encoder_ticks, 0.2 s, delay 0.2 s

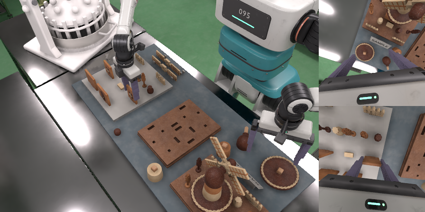R joints 98 40 -111 88 -83 74 -132, 514 -231 75, 0 0 -100, 4 100 0, 63. L joints 107 76 -99 117 -83 95 -109, 380 360 181, 0 1 -100, 50 -86 -1, 128. Torso joints 361. Base. Camera 910 545 997, -36 -53 -77, -78 62 -6
3163,2502,782,3047,1107,2891,546,63,3268,2914,922,3374,1104,3134,803,128,361,0,0,2048

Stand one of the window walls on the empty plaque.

3170,2504,785,3050,1110,2899,552,59,3268,2915,923,3375,1104,3134,803,128,361,0,0,2048
